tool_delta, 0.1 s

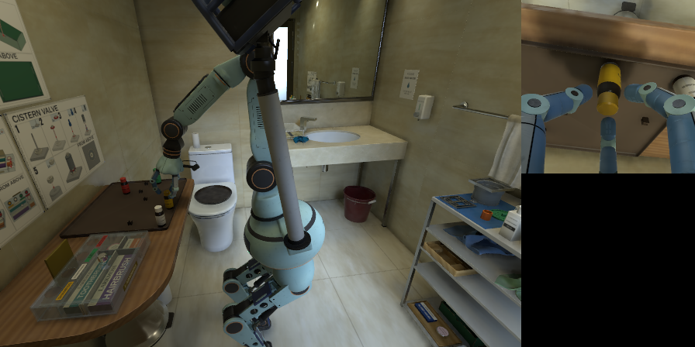R -364 439 828, -27 96 -1, -26 -8 -96, 39, tips 0 -27 147, 24 14 147, -24 14 146. Base. Camera 516, -1 41 91, 100 2 0

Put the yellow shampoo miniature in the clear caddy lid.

R500500500500500500491t500505500i495497500m503498501
